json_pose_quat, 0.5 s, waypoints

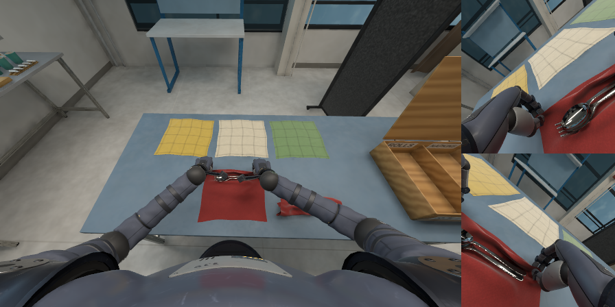R 499 -125 28, 15 0 -99, 99 1 15, 0, tips 16 42 122, 21 57 124, 4 58 124, -12 55 122, -28 57 109. L 511 106 26, 11 -1 -99, -99 5 -11, 0, tips 16 -43 122, 20 -57 125, 4 -57 125, -12 -54 122, -27 -56 110. Base. Head 0 54. Camera 123 0 715, 58 0 -81, 0 -100 0
{"right": {"position": [0.499, -0.125, 0.028], "rotation": [0.052, 0.702, 0.708, 0.054], "gripper": 0.000, "thumb": [0.016, 0.042, 0.122], "index": [0.021, 0.057, 0.124], "middle": [0.004, 0.058, 0.124], "ring": [-0.012, 0.055, 0.122], "little": [-0.028, 0.057, 0.109]}, "left": {"position": [0.511, 0.106, 0.026], "rotation": [0.039, -0.688, 0.723, -0.042], "gripper": 0.000, "thumb": [0.016, -0.043, 0.122], "index": [0.020, -0.057, 0.125], "middle": [0.004, -0.057, 0.125], "ring": [-0.012, -0.054, 0.122], "little": [-0.027, -0.056, 0.110]}, "base": [0.000, 0.000, 0.000], "head": [0.000, 0.948]}

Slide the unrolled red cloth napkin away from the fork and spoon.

{"right": {"position": [0.490, -0.125, 0.050], "rotation": [0.072, 0.700, 0.706, 0.074], "gripper": 0.001, "thumb": [0.016, 0.045, 0.121], "index": [0.021, 0.055, 0.124], "middle": [0.004, 0.057, 0.124], "ring": [-0.012, 0.054, 0.122], "little": [-0.028, 0.058, 0.109]}, "left": {"position": [0.501, 0.106, 0.046], "rotation": [0.068, -0.686, 0.722, -0.069], "thumb": [0.016, -0.048, 0.121], "index": [0.021, -0.051, 0.123], "middle": [0.004, -0.055, 0.124], "ring": [-0.012, -0.053, 0.122]}, "base": [0.000, 0.000, -0.001], "head": [-0.002, 0.948]}
